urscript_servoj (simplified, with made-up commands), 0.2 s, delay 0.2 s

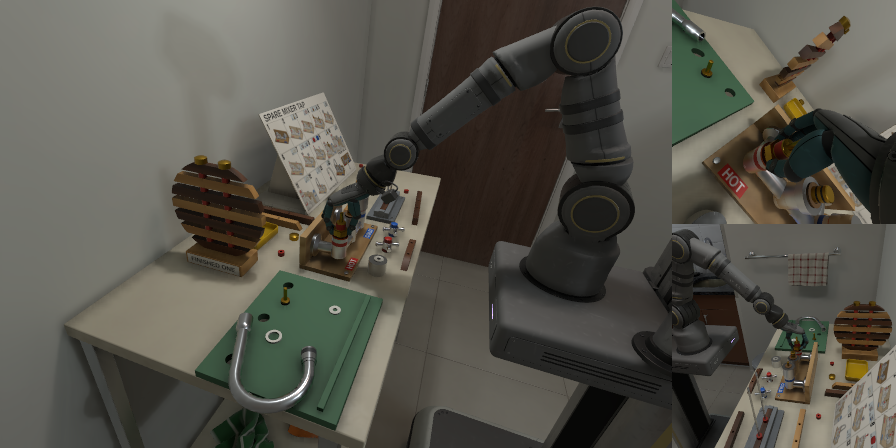R joints 12 16 15 121 -2 7 -5, 504 32 94, 0 -1 -100, 99 14 0, 22, tips 13 22 104, 20 57 105, 4 56 105. Torso joints 573. Base. Camera 303 693 493, 27 -83 -49, -94 -34 6
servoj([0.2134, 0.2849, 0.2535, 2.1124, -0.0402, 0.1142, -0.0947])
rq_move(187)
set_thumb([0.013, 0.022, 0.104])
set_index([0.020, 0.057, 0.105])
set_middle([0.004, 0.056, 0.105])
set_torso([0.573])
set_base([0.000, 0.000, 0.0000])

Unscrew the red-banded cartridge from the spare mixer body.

servoj([0.8928, 0.5824, 0.9014, 1.9332, 0.1499, 0.4214, -1.0740])
rq_move(234)
set_thumb([0.016, 0.046, 0.095])
set_index([0.018, 0.042, 0.100])
set_middle([0.004, 0.045, 0.100])
set_base([0.000, 0.000, -0.0003])
